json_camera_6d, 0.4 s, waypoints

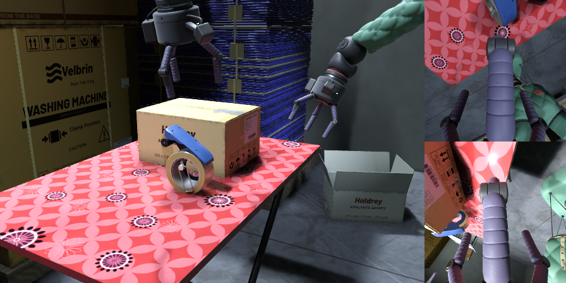R 259 -32 1070, -48 87 8, 84 43 32, 102. L -44 -105 755, 14 89 43, 51 -44 74, 102. Camera 392, 0 -96 -29
{"right": {"position": [0.259, -0.032, 1.070], "rotation": [-0.246, -0.221, 0.944, 0.843, 0.433, 0.321], "gripper": 0.102}, "left": {"position": [-0.044, -0.105, 0.755], "rotation": [-0.848, -0.113, 0.517, 0.509, -0.439, 0.740], "gripper": 0.102}}

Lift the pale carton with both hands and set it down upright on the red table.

{"right": {"position": [0.239, -0.021, 1.117], "rotation": [-0.060, -0.096, 0.994, 0.601, 0.791, 0.113], "gripper": 0.102}, "left": {"position": [-0.035, -0.138, 0.881], "rotation": [-0.974, 0.069, 0.218, 0.136, -0.594, 0.793], "gripper": 0.102}}
